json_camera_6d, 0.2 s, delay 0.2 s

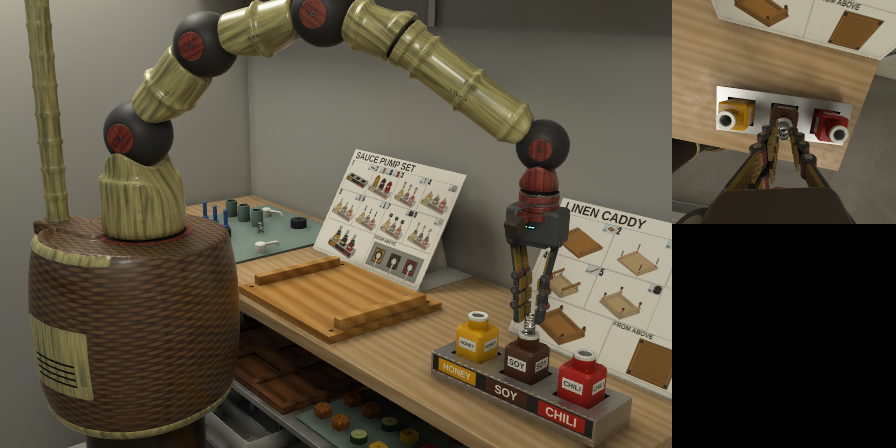R 326 143 1301, 0 96 28, 79 17 -59, 17. Base. Camera 664, 0 -96 -28
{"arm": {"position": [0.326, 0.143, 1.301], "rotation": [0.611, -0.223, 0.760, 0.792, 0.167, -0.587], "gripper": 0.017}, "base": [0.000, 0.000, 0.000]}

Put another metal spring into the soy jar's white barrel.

{"arm": {"position": [0.326, 0.145, 1.302], "rotation": [0.530, -0.239, 0.814, 0.848, 0.144, -0.510], "gripper": 0.012}, "base": [0.000, 0.000, 0.000]}
